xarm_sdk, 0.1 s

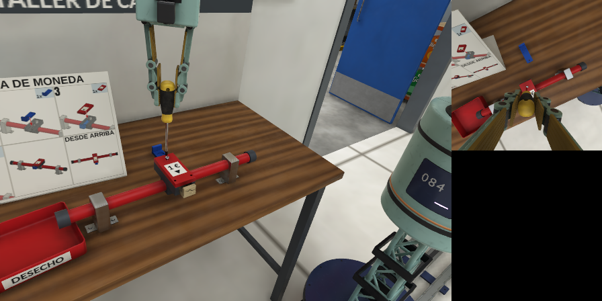R 663 -468 1115, 0 0 -100, -83 56 0, 32. Base. Camera 980 128 1420, -55 -63 -55, -80 59 12
arm.set_servo_cartesian([662.6, -468.2, 1114.6, -179.9, 0.3, -124.4])
arm.set_gripper_position(154)
base.move(0.0, 0.0, 0.0)

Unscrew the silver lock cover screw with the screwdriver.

arm.set_servo_cartesian([661.0, -467.6, 1114.4, -180.0, 0.1, -145.9])
arm.set_gripper_position(0)
